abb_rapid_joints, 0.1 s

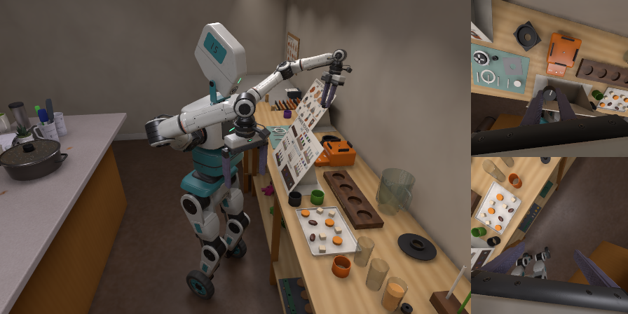R joints 145 52 -121 84 -60 109 -127, 430 -360 362, 0 0 -100, -42 -91 0, 128. L joints 145 57 -133 59 -59 115 -123, 417 496 342, -10 -18 -98, 86 -51 1, 32. Torso joints 389. Base. Camera 863 -1053 932, -48 71 -51, 83 55 -2
T_ROB_R: MoveAbsJ [145.3,52.3,-120.6,84.4,-60.2,108.8,-127.2], vmax, fine, tool0;
T_ROB_R: g_MoveTo 128.0;
T_ROB_L: MoveAbsJ [144.8,57.2,-133.3,58.7,-59.2,115.2,-122.7], vmax, fine, tool0;
T_ROB_L: g_MoveTo 32.2;
Set_torso [389.2];
Set_base [0.0,0.0,0.0];

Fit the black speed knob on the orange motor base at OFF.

T_ROB_R: MoveAbsJ [145.4,52.4,-120.5,84.5,-60.2,108.8,-127.1], vmax, fine, tool0;
T_ROB_L: MoveAbsJ [144.8,57.2,-133.3,58.8,-59.3,115.2,-122.7], vmax, fine, tool0;
T_ROB_L: g_MoveTo 0.5;
Set_base [9.9,0.1,1.2];
